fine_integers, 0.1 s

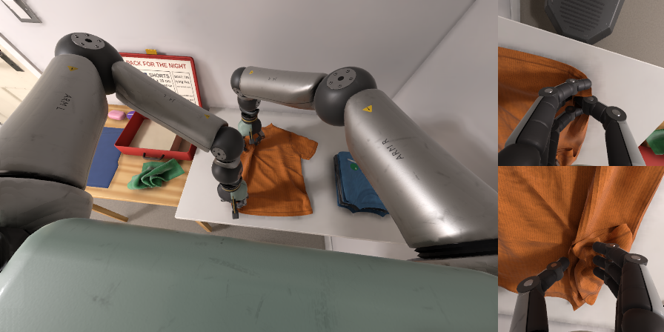R 594 62 41, -1 -2 -100, -29 96 -2, 36, tips 0 -28 145, 23 26 147, 0 26 147, -23 27 147. L 327 85 44, 0 -1 -100, -21 98 -1, 0, tips 0 -1 141, 23 5 141, 0 -15 149, -23 4 142. Base. Camera 123 9 651, 50 6 -86, 12 -99 0
59399,6160,4114,4567,-30988,336,3650,0,-2772,14521,2303,2645,14656,0,2647,14662,-2303,2655,14704,32675,8527,4380,3303,-31217,204,0,0,-98,14093,2303,550,14111,0,-1549,14924,-2303,406,14207,0,0,0

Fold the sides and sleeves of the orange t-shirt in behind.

59462,6159,4412,4568,-30986,332,3636,0,-2790,14516,2303,2658,14650,0,2660,14656,-2303,2668,14698,32675,8514,4382,3304,-31220,180,0,0,-1339,13359,2303,561,14099,0,745,14025,-2303,460,14135,14,20,3
